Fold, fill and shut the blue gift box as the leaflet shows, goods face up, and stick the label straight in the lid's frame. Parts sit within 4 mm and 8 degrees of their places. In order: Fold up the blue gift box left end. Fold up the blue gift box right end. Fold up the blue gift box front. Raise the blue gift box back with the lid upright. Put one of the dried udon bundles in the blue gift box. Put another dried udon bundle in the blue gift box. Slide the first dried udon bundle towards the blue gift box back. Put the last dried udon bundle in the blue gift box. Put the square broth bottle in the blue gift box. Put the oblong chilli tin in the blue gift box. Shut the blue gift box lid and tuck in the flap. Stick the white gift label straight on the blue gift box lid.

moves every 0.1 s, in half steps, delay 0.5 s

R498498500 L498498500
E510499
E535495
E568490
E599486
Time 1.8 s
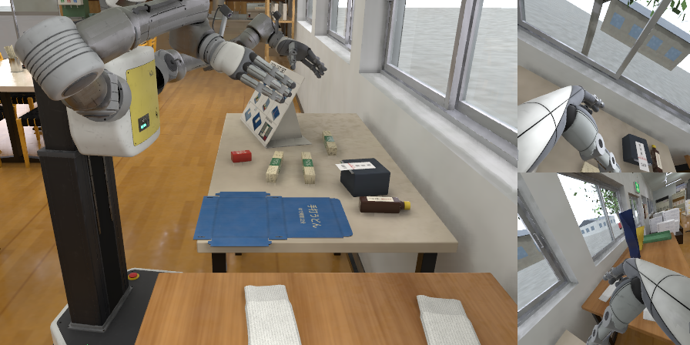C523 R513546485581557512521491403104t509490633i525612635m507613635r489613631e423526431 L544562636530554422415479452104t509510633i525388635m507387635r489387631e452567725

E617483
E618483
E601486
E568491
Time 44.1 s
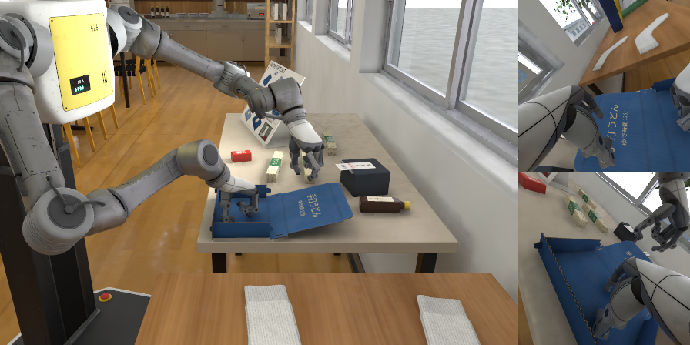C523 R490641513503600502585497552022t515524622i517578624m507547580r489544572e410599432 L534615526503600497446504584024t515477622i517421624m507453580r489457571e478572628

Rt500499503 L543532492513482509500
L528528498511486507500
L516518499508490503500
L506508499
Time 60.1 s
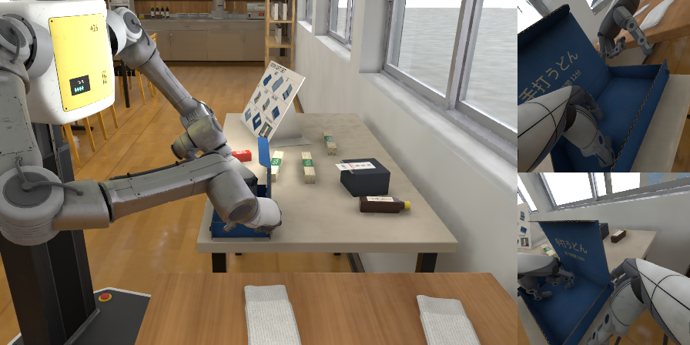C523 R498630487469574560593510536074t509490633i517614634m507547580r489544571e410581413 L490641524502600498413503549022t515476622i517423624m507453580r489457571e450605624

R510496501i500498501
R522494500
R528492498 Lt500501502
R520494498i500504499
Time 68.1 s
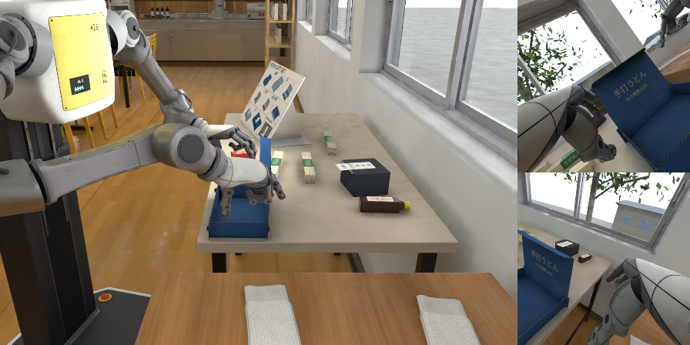C523 R499601459515592536596478518074t509490633i516612634m507547580r489544571e388569397 L490617556558580482424561522055t513484634i525410635m507415635r489457571e424600656

R473476446488508475500 L595490600523480508500t500501500i501500500m500499500e544452518
R474478450488508479500 L595490600523480510500i500501500e546452516
R472480452488506481500 L595488600523482512500e547452512
R470482454490506483500 L597490600523486512500e549450508
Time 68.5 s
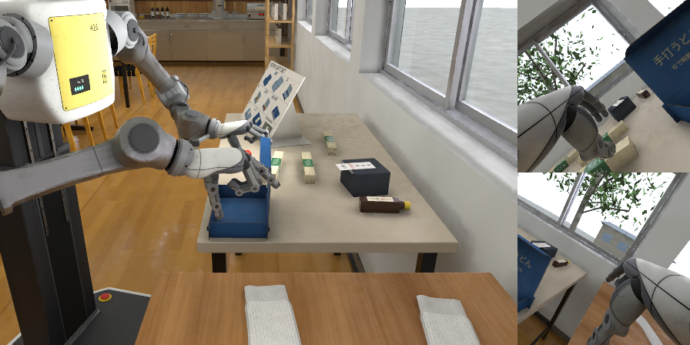C523 R496591443543588519588454514074t509490633i516612634m507547580r489544571e372573397 L505619582567574498427567513046t514480634i525417635m507418635r489457571e421590668

R470484454493506485500 L597492600521488514500e547452506
R470484456493506485500 L595494602520490516500e546454502
R468484459493506487500 L593500602518492517500e544458498
R466484461495506488500 L589504603516494517500e543464492
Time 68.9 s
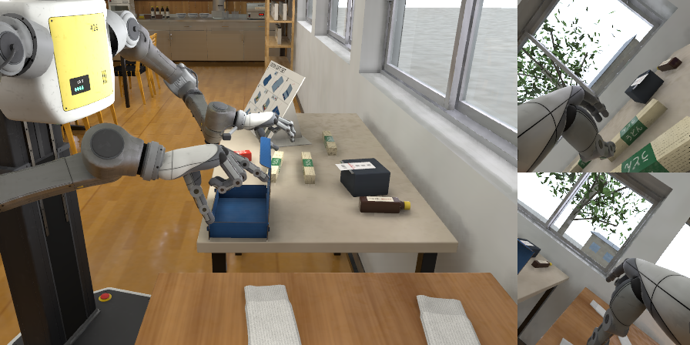C523 R491585432559580509579440514074t509490633i516612634m507547580r489544571e359576399 L525618604562576519421560512046t514480634i526418635m507418635r489457571e429580672

R469486465495504488500 L581512597514496517500e541472488
R471490468495504490500 L572520588510500517500
R478492476495504492500 L556528569507502515500
R484494483497504494500 L536534549503502514500
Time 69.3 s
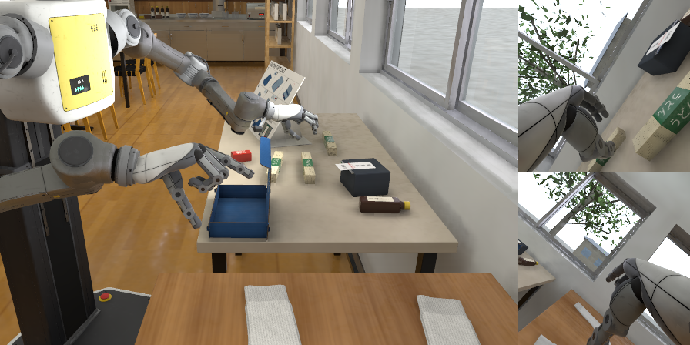C523 R486581422569573501572432515074t509490633i516612634m507547580r489544571e349578401 L545617626551578536414549514046t514480634i525418635m507418635r489457571e439569674

R489498491500504496500 L521528528501502510500
L507514513501502506500
R496498498500500498500 L500502504
hold
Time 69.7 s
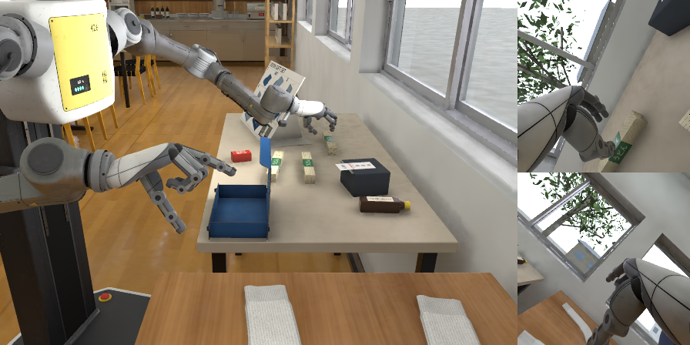C523 R479578414574567496567427516074t509490633i516612634m507547580r489544571e340579404 L563621647539580546408536516046t514480634i525418635m507418635r489457571e447563672

hold
hold
hold
hold
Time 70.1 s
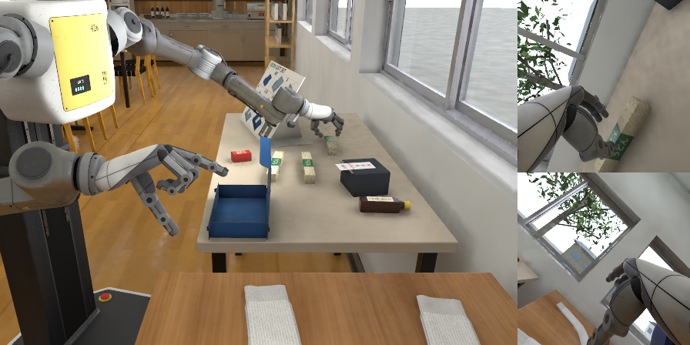C523 R477577411576565494565425515074t509490633i516612634m507547580r489544571e338581406 L568627655533582547406528518046t514480634i525418635m507418635r489457571e451563669

L498496500
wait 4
L504508500
L510520501
L508532501
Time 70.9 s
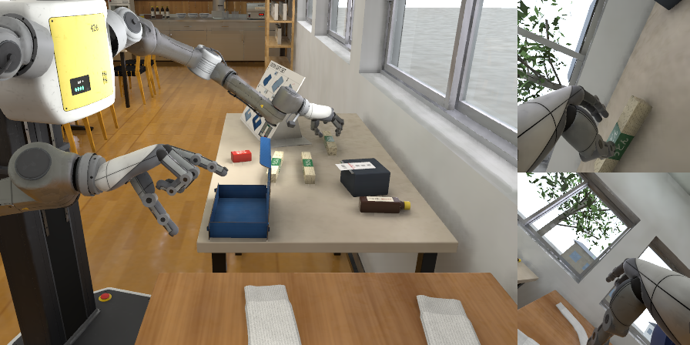C523 R477577411576564494564425515074t509490633i516612634m507547580r489544571e338581406 L568627655533582547406528518046t514480634i525418635m507418635r489457571e451563669

L500534502
L496530500
L498520500
L498510500
hold
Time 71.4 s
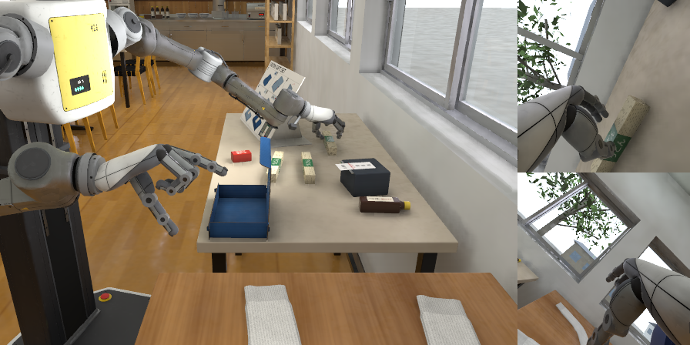C523 R477577411576564494564425515074t509490633i516612634m507547580r489544571e338581406 L570630655533582547406528518046t514480634i525418635m507418635r489457571e452565668

L498498500
hold
hold
Li500501500m500501500
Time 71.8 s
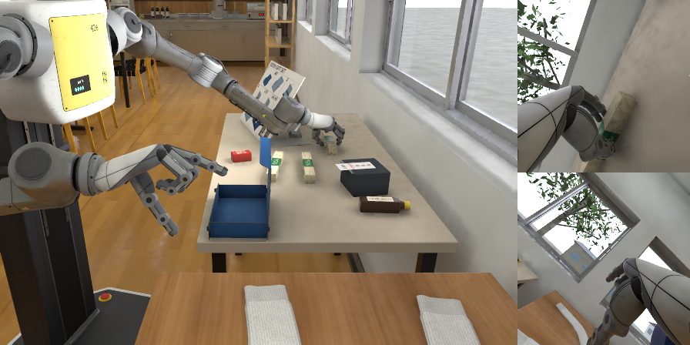C523 R477577411576564494564425515074t509490633i516612634m507547580r489544571e338581406 L570636655533582547406528518046t514480634i525418635m507418635r489457571e452570665

Lt501496500i500505500m500504500
Lt501493500i500508500m500508500
Lt502490500i500510500m500510500
Lt502490501i500505500m500510500
Lt501496501i500505500m500504500
Lt500496499i500504499m500502499
Lt501488496i499508498m500505497r500499497
Lt502480494i498511497m500509496r500500497
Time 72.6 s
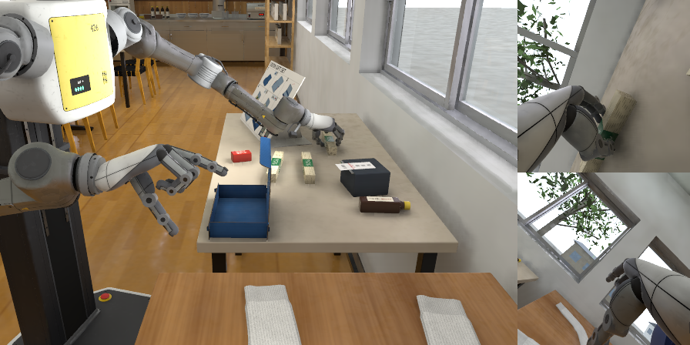C523 R477577411576564494564425515074t509490633i516612634m507547580r489544571e338581406 L570636655533582547406528518038t514477634i525423635m507422635r489457571e452571665

Lt502480494r500500497
Lt502479494i499512497m499511497r500500497
L498494500t502479494r500500497
L500488500t502479494r500500497
L500474500t502479494r500499497e507480507
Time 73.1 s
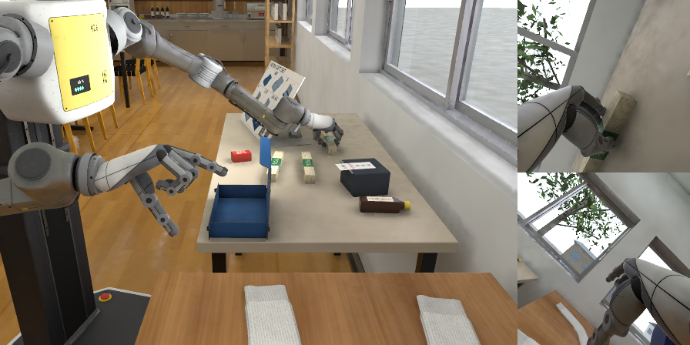C523 R477577411576564494564425515074t509490633i516612634m507547580r489544571e338581406 L570636655533582547406528518029t515473634i526428636m507427635r489457570e452571665

L498460498t502479494r500499497
L496448498t502479494r500499497
L496446500t502479494r500499498
L498462500t502478494r500499498
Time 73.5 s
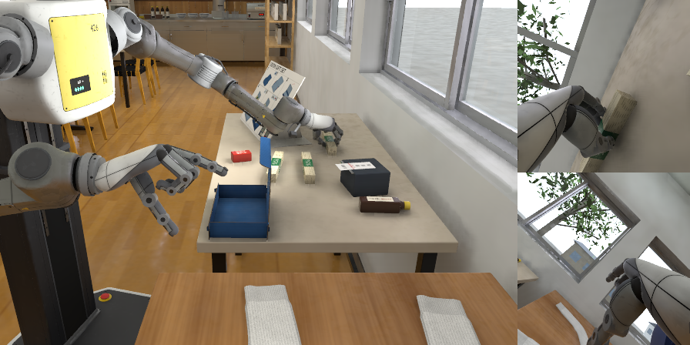C523 R477577411576564494564425515074t509490633i516612634m507547580r489544571e338581406 L570636655533582547406528518027t515472634i526429636m506428635r489456566e452570665

L498482500t502478494r500499499
L500492500t502478494r500499499
Lt502478494
Lt502478494
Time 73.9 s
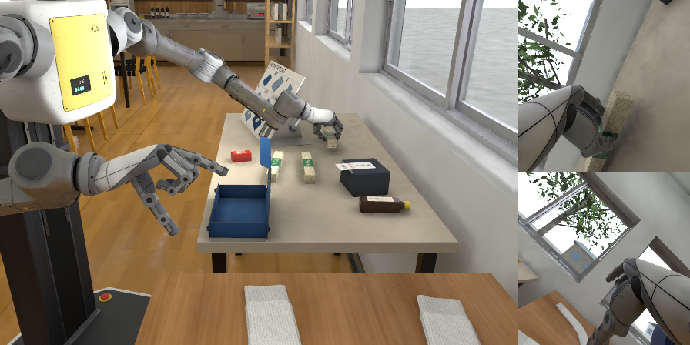C523 R477577411576564494564425515074t509490633i516612634m507547580r489544571e338581406 L570629655533582546406528518027t515472634i526429635m506429635r489456562e452565668

Lt502478494
Lt502478494
Lt502478494
Lt502478493
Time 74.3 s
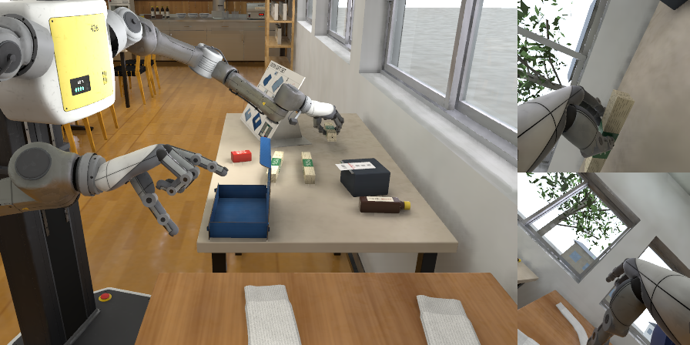C523 R477577411576564494564425515074t509490633i516612634m507547580r489544571e338581406 L570624655533582546406528518027t515472634i526429635m506429635r489454561e452562669

Lt502478493
Lt502478494
Lt502478494
Lt502478494
Lt502478494
Lt502478493
Lt502478493
Lt502478493
Lt502478494
Lt502478494
Lt502478494
Lt502478494
Lt502478494
Lt502478493
Lt502478493
Lt502478493i498510497
Lt501478494
Lt501478494
Lt501478494
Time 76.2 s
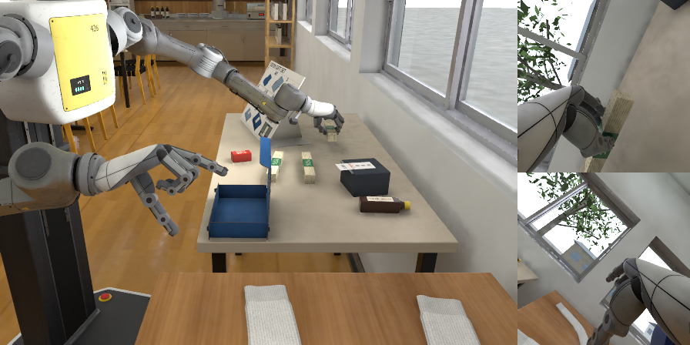C523 R477577411576564494564425515074t509490633i516612634m507547580r489544571e338581406 L570624655533582546406528518027t515472634i526429635m506429635r489454560e452562669

Lt501478493
Lt501478493m500509496
Lt501478493
Lt501478493
Lt501478493
Lt501478493
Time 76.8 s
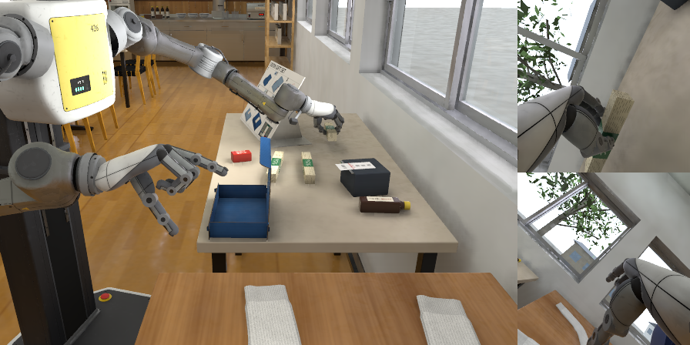C523 R477577411576564494564425515074t509490633i516612634m507547580r489544571e338581406 L570624655533582546406528518027t515472634i525430635m506429635r489454560e452562669

Lt501478493
Lt501478494
Lt501478494
Lt501478494
Lt501478493
Lt501478493
Lt501478493
Lt501478494
Lt501478494
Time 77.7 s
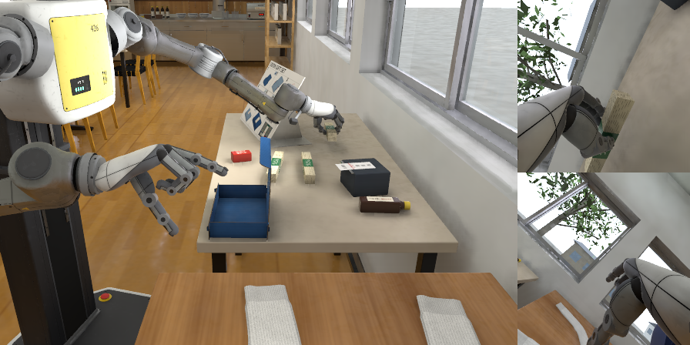C523 R477577411576564494564425515074t509490633i516612634m507547580r489544571e338581406 L570624655533582546406528518027t515473634i525430635m507429635r489454560e452562669

Lt501478494
Lt501478493
Lt501478493
Lt501478493
Lt501478494
Lt501478494
Lt501478494
Lt501478494
L496488496502498498500t501478493
L489462489501498494500t501478493
L476442474499500490500t501478493
L455444446497504486500t501478494i499509498e478482522
L439466423497508490500t501478494e477490518
L438496413498508504500t500478494e492500505
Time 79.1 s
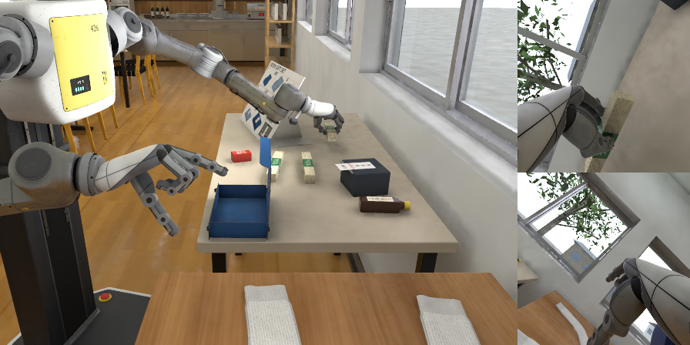C523 R477577411576564494564425515074t509490633i516612634m507547580r489544571e338581406 L570624655533582547406528518027t515473634i525430635m507429635r489454560e452562669

L443518419501506514500t500478493i499510497e507512491
L454524432503502514500t500478493e513516485
L466522451505500510500t500478493e513516485
L479512472503500506500t500478493
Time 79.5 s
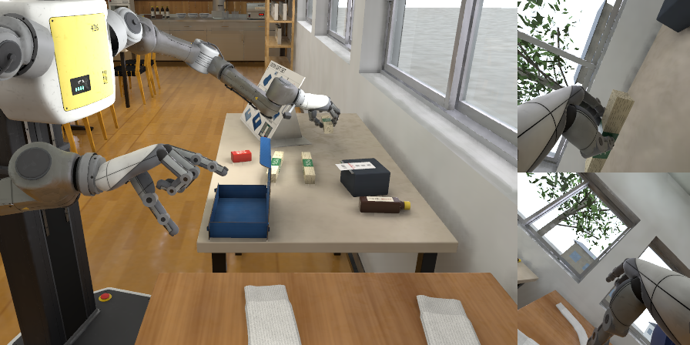C523 R477577411576564494564425515074t509490633i516612634m507547580r489544571e338581406 L564614647540580545408536519027t515472634i525429635m507429635r489454560e448559673

L489504489t500478493
L496498496500500502500t500478493
Lt500478494
Lt500478494
